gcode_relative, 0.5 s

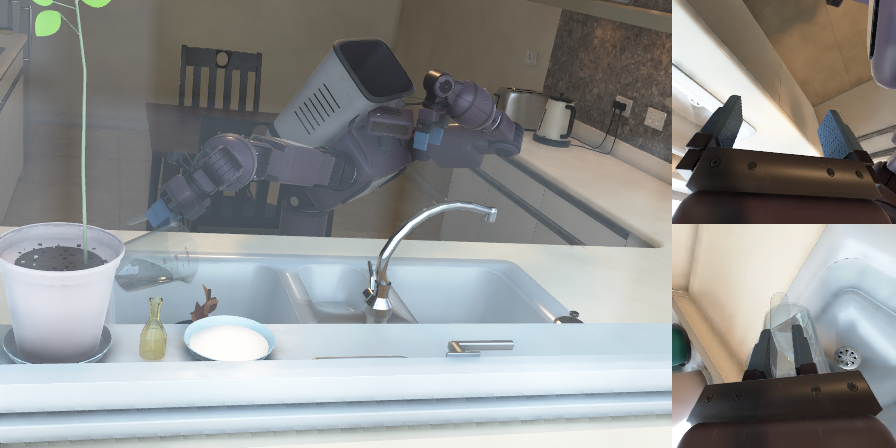R 243 -985 333, -56 -40 -72, -6 90 -44, 22. L 452 -82 410, 0 0 -100, 0 100 0, 94. Camera 1224 -2114 919, -42 84 -35, 86 49 14

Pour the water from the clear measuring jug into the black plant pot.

T1 G91 G1 X15.3 Y-12.4 Z-1.0 A-0.8 B8.3 C4.0 S0.3
T2 G91 G1 X0.1 Y0.2 Z0.0
